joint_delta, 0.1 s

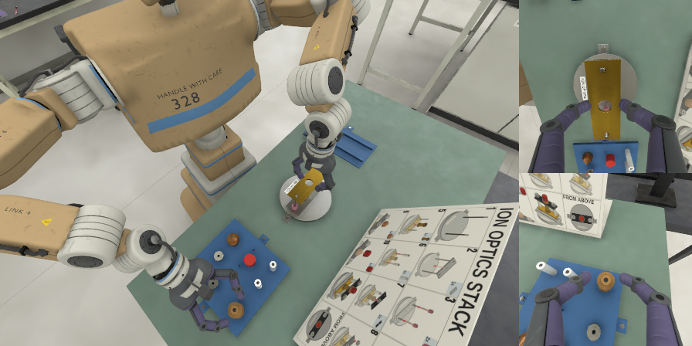R joints 114 47 -125 107 -34 -17 -145, 548 -261 93, 63 23 -75, 34 -94 0, 41, tips 0 -29 146, 0 28 147. L joints 117 -3 -117 73 -69 32 -6, 442 78 103, -1 -1 -100, 99 14 -1, 39, tips 0 27 145, 0 -28 146. Torso joints 424. Base. Camera 621 -205 663, -44 30 -85, 63 78 -5

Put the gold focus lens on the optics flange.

Rt500500500i500500500 L501500500500499500500485t500471488i500543479 B500500500
